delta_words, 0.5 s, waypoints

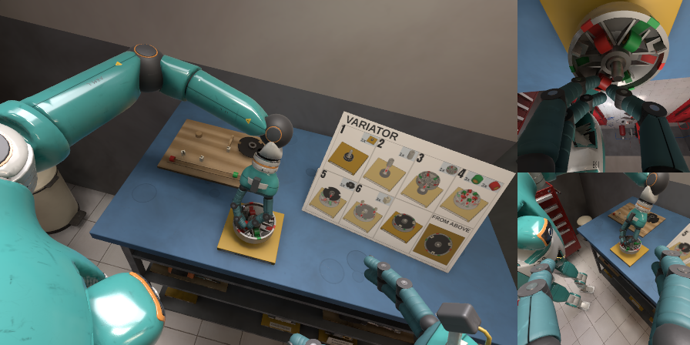R 155 357 111, -57 50 65, 77 5 63, 126, tips 0 -75 146, 12 74 147, -12 74 147. L 55 603 369, -16 89 -42, 92 -2 -40, 2, tips 0 11 145, 12 -12 147, -12 -3 144. Base. Camera 687, 10 75 66, 99 -14 0

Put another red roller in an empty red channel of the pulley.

R right 0 L left 2 down 7 close 2t500493497i500510496m500500500
